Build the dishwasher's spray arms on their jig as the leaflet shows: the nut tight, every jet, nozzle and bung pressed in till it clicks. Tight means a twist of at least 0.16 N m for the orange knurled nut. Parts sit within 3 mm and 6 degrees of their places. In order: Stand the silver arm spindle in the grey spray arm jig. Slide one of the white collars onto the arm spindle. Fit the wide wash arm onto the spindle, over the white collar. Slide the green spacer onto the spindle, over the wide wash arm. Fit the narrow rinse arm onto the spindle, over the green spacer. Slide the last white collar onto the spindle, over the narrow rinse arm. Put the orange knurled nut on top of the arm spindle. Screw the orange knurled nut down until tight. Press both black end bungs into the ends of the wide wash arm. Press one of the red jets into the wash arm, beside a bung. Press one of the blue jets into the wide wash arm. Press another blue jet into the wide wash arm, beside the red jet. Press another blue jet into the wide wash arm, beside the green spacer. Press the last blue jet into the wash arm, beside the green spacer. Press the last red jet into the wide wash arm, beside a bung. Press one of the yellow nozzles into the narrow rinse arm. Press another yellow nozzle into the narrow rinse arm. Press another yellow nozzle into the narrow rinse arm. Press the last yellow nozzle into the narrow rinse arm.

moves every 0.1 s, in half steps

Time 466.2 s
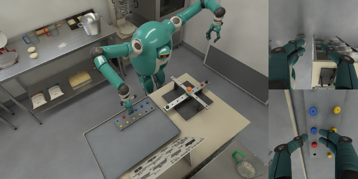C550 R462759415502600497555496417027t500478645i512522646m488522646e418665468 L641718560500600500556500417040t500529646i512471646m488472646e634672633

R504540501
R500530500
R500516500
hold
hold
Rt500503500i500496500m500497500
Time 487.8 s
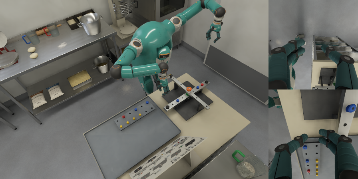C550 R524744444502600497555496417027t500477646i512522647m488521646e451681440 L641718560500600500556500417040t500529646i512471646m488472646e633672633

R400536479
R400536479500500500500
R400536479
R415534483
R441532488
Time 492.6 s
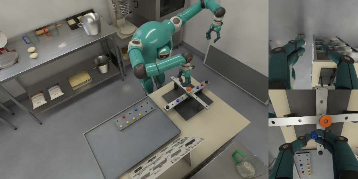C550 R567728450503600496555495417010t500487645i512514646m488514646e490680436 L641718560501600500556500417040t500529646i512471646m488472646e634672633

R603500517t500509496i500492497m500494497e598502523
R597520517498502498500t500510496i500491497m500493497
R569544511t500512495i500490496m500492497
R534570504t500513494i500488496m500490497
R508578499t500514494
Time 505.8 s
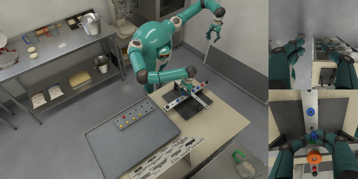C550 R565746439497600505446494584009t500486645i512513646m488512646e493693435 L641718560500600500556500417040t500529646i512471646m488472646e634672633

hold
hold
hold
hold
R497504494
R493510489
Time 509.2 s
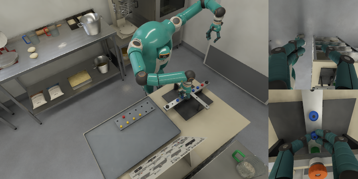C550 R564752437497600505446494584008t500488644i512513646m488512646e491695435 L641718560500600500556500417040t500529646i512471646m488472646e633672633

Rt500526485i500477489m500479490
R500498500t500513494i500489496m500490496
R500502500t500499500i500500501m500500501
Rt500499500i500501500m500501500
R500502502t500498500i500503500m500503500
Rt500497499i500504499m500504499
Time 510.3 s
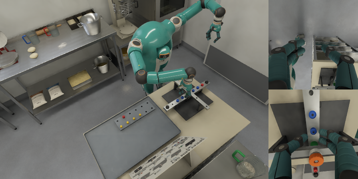C550 R564743437497600505446494584027t500478645i512522647m488522646e491691435 L641718560500600500556500417040t500529646i512471646m488472646e634672633

R469426492498508500500
R434462481498518500500
R408496476500524502500e410486494
R400514475500526502500
R400520475500526500500
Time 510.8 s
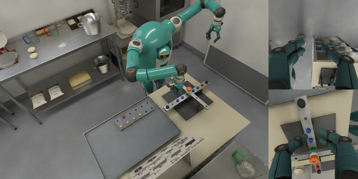C550 R546734432497600504460495592027t500477645i512522647m488521646e473685434 L641718560500600500556500417040t500529646i512471646m488472646e634672633

R402520475500526500500
R402522475500526500500
R402522475500526500500
R401520473500526500500
R400520475500526502500
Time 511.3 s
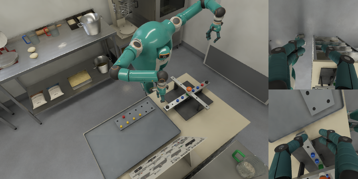C550 R519740425499600504484496599027t500477645i512522647m488521646e447682441 L641718560500600500556500417040t500529646i512471646m488472646e634672633

R400520475500526502500
R402522475500526500500
R402522475500526500500
R400520475500526500500
R403520473500526500500
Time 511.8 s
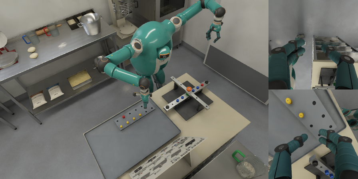C550 R492746418500600504509496599027t500477645i512522647m488521646e428674454 L641718560500600500556500417040t500529646i512471646m488472646e634672633

R403520473500524500500
R402520475500524500500
R402520475498526500500
R402520475498526500500
R402520475500526500500
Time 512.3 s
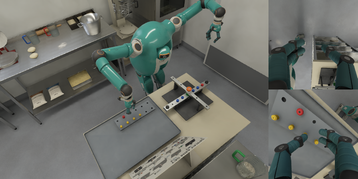C550 R465751410502600504533496594027t500477645i512522647m488521646e421666464 L641718560500600500556500417040t500529646i512471646m488472646e634672633

R418522479500522500500
R443524485500514502500
R471518492500508502500
hold
R498502500
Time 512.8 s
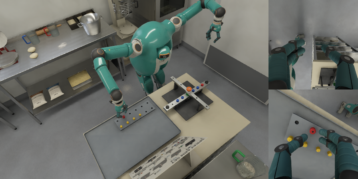C550 R451756407502600504545496589027t500477645i512522647m488521646e420666466 L641718560500600500556500417040t500529646i512471646m488472646e634672633

hold
hold
R500512498
R501532496
R501540496
R498536498
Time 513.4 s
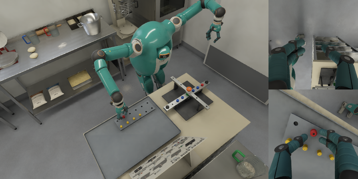C550 R451762406501600504544496590027t500477645i512522647m488521646e421668464 L641718560500600500556500417040t500529646i512471646m488472646e634672633

R498524500
hold
hold
hold
R502498500
hold
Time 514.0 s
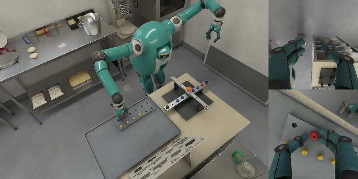C550 R451765406501600504544496590027t500477645i512522647m488521646e421669463 L641718560500600500556500417040t500529646i512471646m488472646e634672633

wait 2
Rt500505500i500495500m500496500
hold
Ri500495500m500496500
Rt500505500i500495500m500496500
Ri500495500m500496500
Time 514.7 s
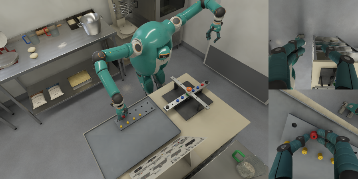C550 R451765406501600503544496590017t500483645i512516647m488517646e421669463 L641718560500600500556500417040t500529646i512471646m488472646e634672633

Rt500504500m500496500
Rt500504498i500497498m500498499
Rt500509496i500493497m500494498
Rt500513494i500490496m500491496
Ri500489496
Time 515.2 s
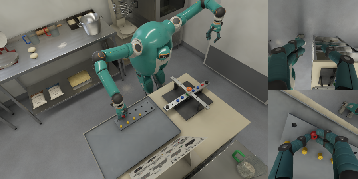C550 R451765406501600503544496590010t500487644i512515646m488514646e421669463 L641718560500600500556500417040t500529646i512471646m488472646e634672633

Rt500512494i500488495m500491496
Rt500513494i500487495
Rm500491497
Rt500514494i500486495m500490497
hold
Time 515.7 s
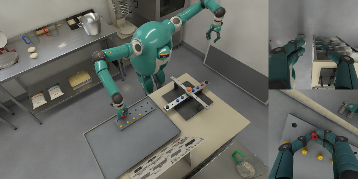C550 R451765406501600503544496590009t500487644i512514646m488512645e421669463 L641718560500600500556500417040t500529646i512471646m488472646e634672633

R502482500
R506454501500498500500m500492497
R528440506500490500500t500512495i500487495
R563446512500480500500i500488495m500492497
R589460515502474500500t500511495m500493497
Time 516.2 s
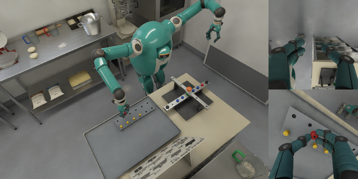C550 R458754408501600503537497593009t500487644i512514646m488512646e421666465 L641718560500600500556500417040t500529646i512471646m488472646e634672633

R598474519502468500500
R602482519500466500500t500511496i500489496
R602482519500468500500
R604482520502468500500
R604482520502468500500m500494498e545532451
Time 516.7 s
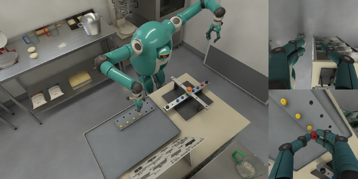C550 R486747413500600504508496600009t500487645i512514646m488512646e427674455 L641718560500600500556500417040t500529646i512471646m488472646e634672633

R604482520500468500500t500510496i500490496
R604480520500466500500m500495498
R604488521502466500500t500509496
R604486520500468500500
R604490520500468500500
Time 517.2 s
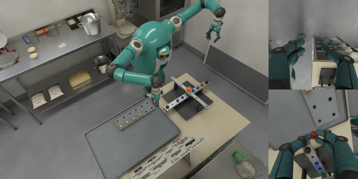C550 R515743419498600504476495597010t500487645i512514646m488513646e445683441 L641718560500600500556500417040t500529646i512471646m488472646e634672633

R604494520502468498500
R604498520502468498500e594518472
R604500520500466500500e602514477
R587512515500472500500e583516484
R553530511500484500500
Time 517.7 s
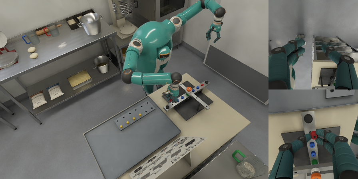C550 R542743424496600505449494586010t500487645i512514646m488513646e471689434 L642718560500600501556500417040t500529646i512471646m488472646e634672632

R524530505500492498500
R506516501
hold
hold
hold
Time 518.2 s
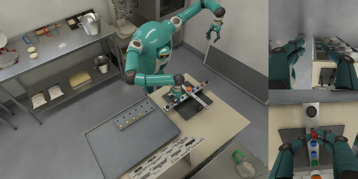C550 R545747425497600505445494584010t500487645i512514646m488513646e473691434 L641718560500600500556500417040t500529646i512471646m488472646e634672633

R499504496504500502500
R495508489507500505500
R495512491
R497510496504500502500
R498508498
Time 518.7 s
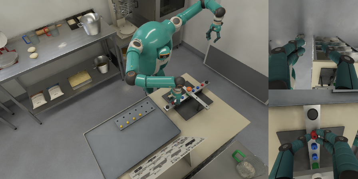C550 R545749423494599509446489583010t500487645i512514646m488513646e475692434 L641718560500600500556500417040t500529646i512471646m488472646e634672633

R500508500500500500500
R500508500
R500508500
hold
hold
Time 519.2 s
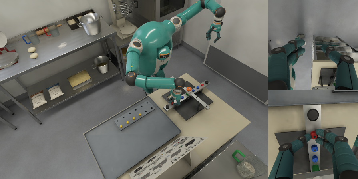C550 R545751423494599509446489583010t500487645i512514646m488513646e475693434 L641718560500600500556500417040t500529646i512471646m488472646e634672633

hold
R500502500t500514493i500485493m500490496
R500504500t500519490i500481491m500486494
R500510500t500520490
R500514500t500520490i500480491m500485494
R500514500
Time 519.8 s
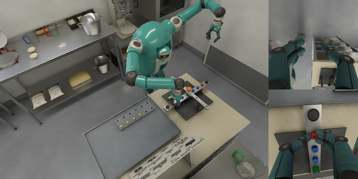C550 R545752423494599509446490583008t500488644i512514646m488512645e475694434 L641718560500600500556500417040t500529646i512471646m488472646e634672633

R500516500t500523487i500478489m500483492
R500518500t500526485i500475488m500480491
R500518500t500528483i500473486m500478489
hold
hold
R500506502
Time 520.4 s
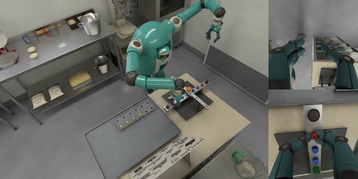C550 R545753423494599509446489583007t500488643i512514646m488512645e475694434 L641718560500600500556500417040t500529646i512471646m488472646e634672632

R500498502
R500494502
R500490502
Rt500523488i500477489m500482492
Rt500521490i500479491m500484494
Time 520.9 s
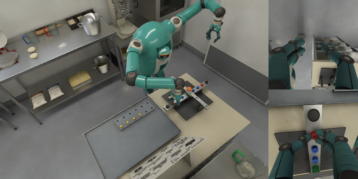C550 R545752423494599509446489583008t500488644i512513646m488512645e475694434 L641718560500600500556500417040t500529646i512471646m488472646e634672633

R500496498t500524487i500476489m500482492
Rt500527484i500474487m500480490
hold
R500500500t500514494i500487495m500490496
R500504500t500499500i500501500m500501500
R500504500t500498500i500502500m500502500
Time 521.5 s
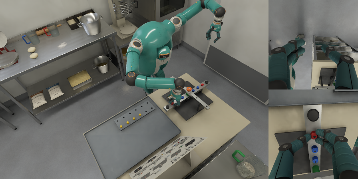C550 R545752423494599509446489583011t500486645i512514647m488513646e475694434 L641718560500600500556500417040t500529646i512471646m488472646e634672633

Rt500497500i500503500m500503500
Rt500497500i500503500m500503500
Rm500503500
R494484499500504500500
R486456498500508500500t500499500i500501500m500502500
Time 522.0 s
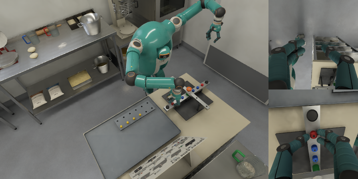C550 R544749423494599509447489584017t500482645i512518647m488516646e474693434 L641718560500600500556500417040t500529646i512471646m488472646e634672633

R459452491498524500500t500498501i500501500m500502501
R424474482496546501500i500501500m500502501
R400494479496558501500m500502501
R396502477494560501500t500499500e402470528
R396508477496562501500t500499500
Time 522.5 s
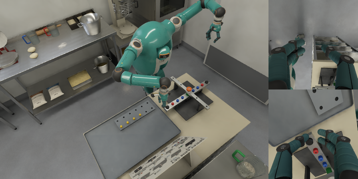C550 R521744418498600506491493599021t500480646i512519647m488519647e454686438 L641718560500600500556500417040t500529646i512471646m488472646e634672633

R398514479496562499500
R398524479496560499500
R398524477496560499500
R400528477498560500500
R402528477498558500500
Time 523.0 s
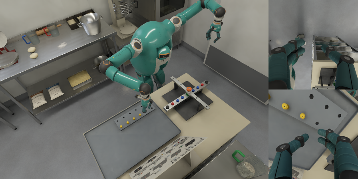C550 R493751411501600504548496588022t500480646i512519647m488519647e433679449 L641718560500600500556500417040t500529646i512471646m488472646e634672633

R418528481498548500500
R441528486500534500500
R469522494500520500500
R488510498
hold
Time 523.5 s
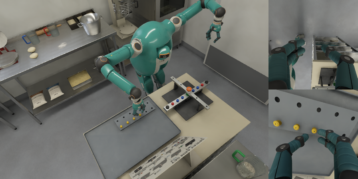C550 R482756409503600503566496575022t500480646i512519647m488519647e427675455 L641718560500600500556500417040t500529646i512471646m488472646e634672633

hold
R502520502
R502538502
R500540502
R500530500
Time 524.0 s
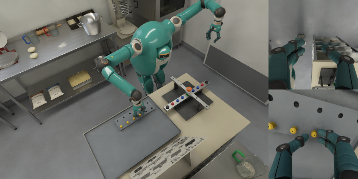C550 R482763409502600503566496575022t500480646i512519647m488519647e428677453 L641718560500600500556500417040t500529646i512471646m488472646e634672633

R500518500
hold
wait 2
Rt500505500i500495500m500495500
hold
Rt500506500i500495500m500495500
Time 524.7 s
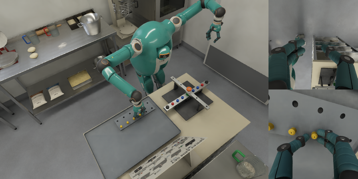C550 R482765409502600503566496575015t500483646i512516647m488516647e428678453 L641718560500600500556500417040t500529646i512471646m488472646e634672633

Rt500505500i500495500m500494500
Rt500504499i500497499m500497499
Rt500511496i500491497m500491497
Rt500518491i500486494m500486494
Rt500518491i500486494
